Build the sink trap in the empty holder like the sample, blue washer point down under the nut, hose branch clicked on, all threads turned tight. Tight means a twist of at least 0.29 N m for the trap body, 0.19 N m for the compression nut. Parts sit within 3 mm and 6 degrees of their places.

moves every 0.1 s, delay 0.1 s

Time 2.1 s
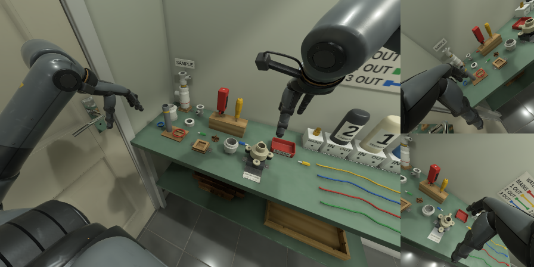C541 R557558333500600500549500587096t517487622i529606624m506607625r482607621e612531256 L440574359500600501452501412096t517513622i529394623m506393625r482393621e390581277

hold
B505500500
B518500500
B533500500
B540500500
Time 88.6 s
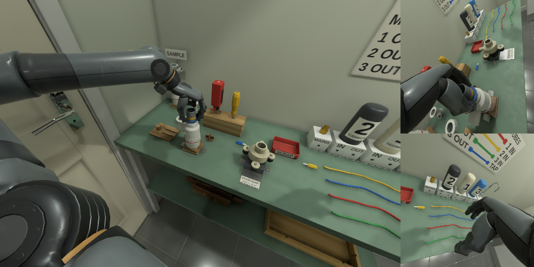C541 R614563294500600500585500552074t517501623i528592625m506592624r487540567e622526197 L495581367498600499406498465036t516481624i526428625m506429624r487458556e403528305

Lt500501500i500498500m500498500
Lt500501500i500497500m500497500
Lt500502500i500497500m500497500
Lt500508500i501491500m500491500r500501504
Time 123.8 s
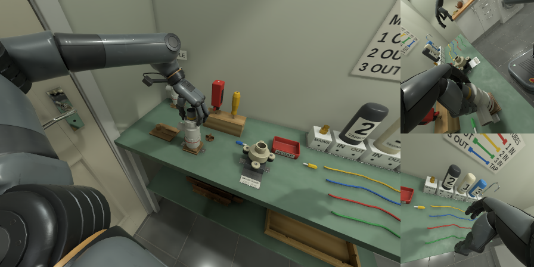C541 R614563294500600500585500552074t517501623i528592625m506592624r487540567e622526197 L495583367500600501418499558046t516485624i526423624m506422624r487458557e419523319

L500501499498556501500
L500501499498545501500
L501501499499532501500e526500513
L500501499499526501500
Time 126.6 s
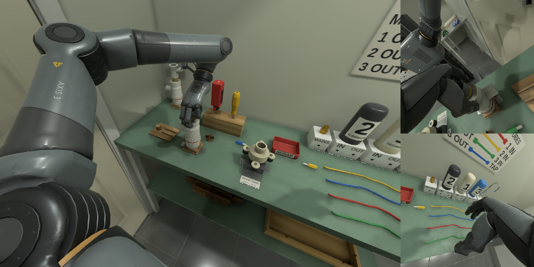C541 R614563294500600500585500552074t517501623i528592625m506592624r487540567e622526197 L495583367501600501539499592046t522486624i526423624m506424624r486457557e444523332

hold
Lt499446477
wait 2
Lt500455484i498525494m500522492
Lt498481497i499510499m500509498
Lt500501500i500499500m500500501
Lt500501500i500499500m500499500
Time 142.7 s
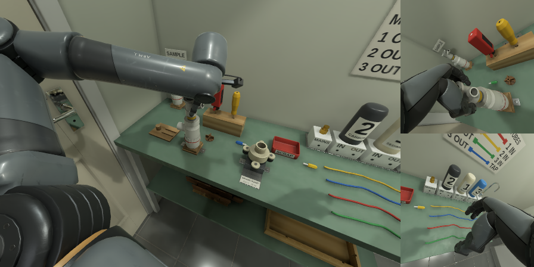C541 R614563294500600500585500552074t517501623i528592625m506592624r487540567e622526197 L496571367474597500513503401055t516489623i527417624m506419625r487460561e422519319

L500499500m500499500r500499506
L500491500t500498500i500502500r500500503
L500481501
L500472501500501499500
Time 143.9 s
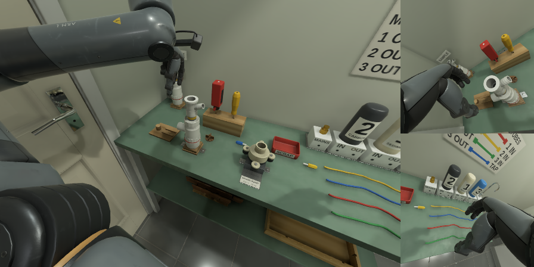C541 R615563294500600500585500552074t517501623i528592625m506592624r487540567e622526197 L476551367489599502477500403057t517490624i527417625m506416624r487459567e398531296

L457494501496518493500e482528472
L470496501496513495500e491517484
L480497501497509497500
L489499501498505499500
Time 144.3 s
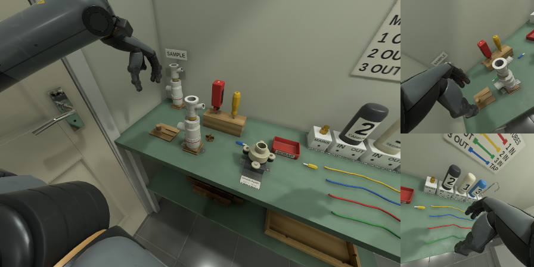C541 R615563294500600500585500552074t517501623i528592625m506592624r487540567e622526197 L460548367499600499454498411057t517490624i527417625m506416624r487459567e393539287

L496499500
hold
hold
hold
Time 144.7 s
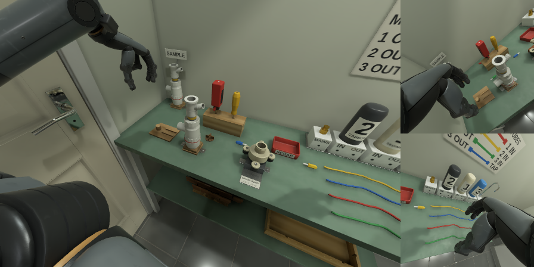C541 R614563294500600500585500552074t517501623i528592625m506592624r487540567e622526197 L458548367500600498452498412057t517490624i527417625m506416624r487459567e392539287

hold
hold
hold
hold
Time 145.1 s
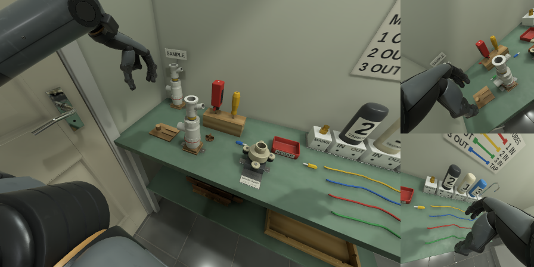C541 R614563294500600500585500552074t517501623i528592625m506592624r487540567e622526197 L458548367499600498452498412057t517490624i527417625m506416624r487459567e392539287

hold
hold
hold
hold
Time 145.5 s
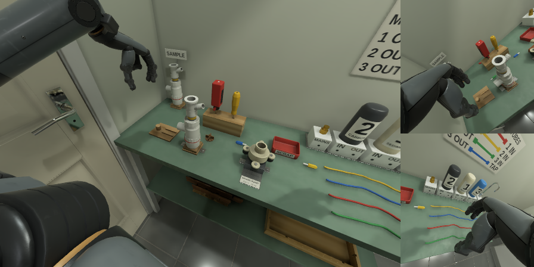C541 R614563294500600500585500552074t517501623i528592625m506592624r487540567e622526197 L458548367499600498452498412057t517490624i527417625m506416624r487459567e392539287

done
